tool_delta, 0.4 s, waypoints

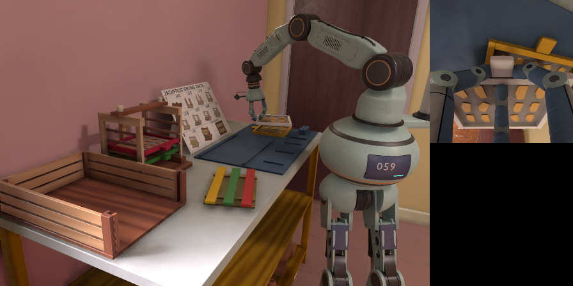R 218 364 1623, 15 99 -2, 61 -8 79, 21, tips 0 -21 145, 18 12 145, -12 7 145. Base. Camera 1253, 0 30 96, 100 -2 0

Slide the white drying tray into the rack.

R438389484493505444485t500527484i469476474m529484477 B500500500
